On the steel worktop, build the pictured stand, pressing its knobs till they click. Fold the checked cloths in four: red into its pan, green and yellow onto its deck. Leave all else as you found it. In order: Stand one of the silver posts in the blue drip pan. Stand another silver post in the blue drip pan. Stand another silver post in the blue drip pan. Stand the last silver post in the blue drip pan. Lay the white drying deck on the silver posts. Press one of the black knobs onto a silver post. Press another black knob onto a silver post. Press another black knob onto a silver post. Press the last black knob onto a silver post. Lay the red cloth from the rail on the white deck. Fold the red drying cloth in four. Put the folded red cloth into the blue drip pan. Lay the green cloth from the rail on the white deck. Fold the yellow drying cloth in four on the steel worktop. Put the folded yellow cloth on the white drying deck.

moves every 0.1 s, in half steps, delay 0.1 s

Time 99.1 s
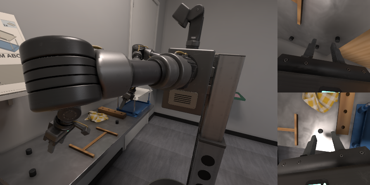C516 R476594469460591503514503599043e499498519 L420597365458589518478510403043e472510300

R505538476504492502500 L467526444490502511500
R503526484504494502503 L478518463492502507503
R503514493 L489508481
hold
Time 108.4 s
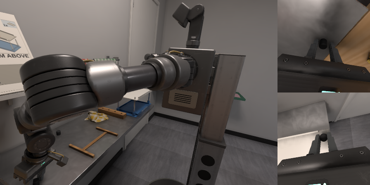C516 R499576586462591517541500591020e584498583 L413619344475597506476500403033e467516305

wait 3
L500500500500500500497
hold
hold
L500498500500500500497
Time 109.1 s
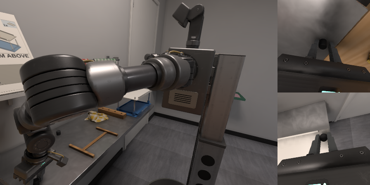C516 R499576586462591517541500591020e584498583 L413619344475597506476500403030e467517305

hold
L500500500500500500497
hold
L500500500500500500497
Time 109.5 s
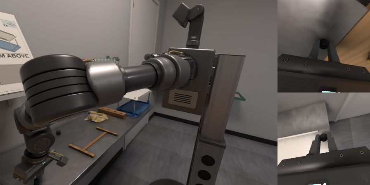C516 R499576586462591517541500591020e584498583 L413619344475597506476500403024e467516305

hold
L500500500500500500497
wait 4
L500500500500500500493
hold
L500500500500500500493
hold
hold
hold
R503502499
R503504499
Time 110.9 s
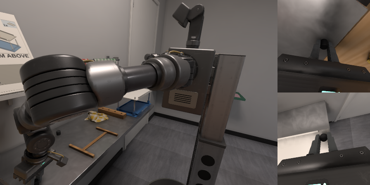C516 R499576586462591517541500591020e584498583 L413619344475597506476500403021e467517305

R503508499
R500508500
R500510500
R500508500
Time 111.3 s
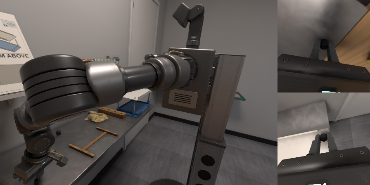C516 R499578586462591517541500591020e584499583 L413619344475597506476500403021e467517305

R500508500
R500508500
R500510500
R500510500
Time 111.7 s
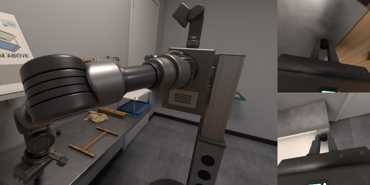C516 R499579586462591517541500591020e584499583 L413619344475597506476500403021e467517305

R500508500
R500508500
R500508500
R502512501
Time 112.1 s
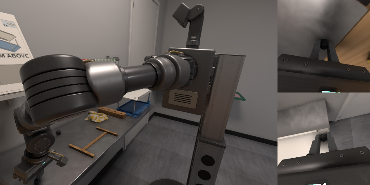C516 R499581586462591517541500591020e583500583 L413619344475597506476500403021e467517305

R502514501
R502518501
R502522501
R504524502
